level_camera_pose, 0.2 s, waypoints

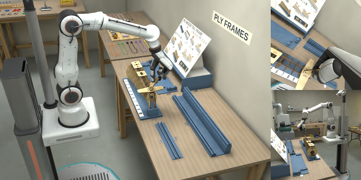R 115 814 1298, -33 94 -10, 93 34 15, 0, tips 21 56 176, 23 75 178, 9 64 89, -15 61 80, -31 59 72. Base. Camera 1051, 0 56 83, 100 0 0
R529704574467594490593534515000t500500500i500500500m500500500r500500500l500500500 B500500500

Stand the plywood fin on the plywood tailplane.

R529706575467594490593534516000t502513495i502488496l501499500
